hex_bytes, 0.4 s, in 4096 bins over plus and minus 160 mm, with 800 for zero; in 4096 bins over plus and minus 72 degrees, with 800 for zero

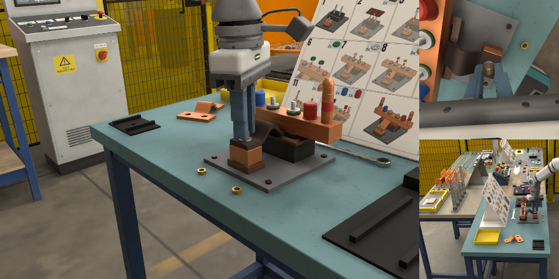R 39 197 544, 1 100 0, -47 0 -88, 15. Base. Camera 1120, -2 36 93, 100 6 0

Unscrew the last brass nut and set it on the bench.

7FC8028037FC7FE7EDC10800800800
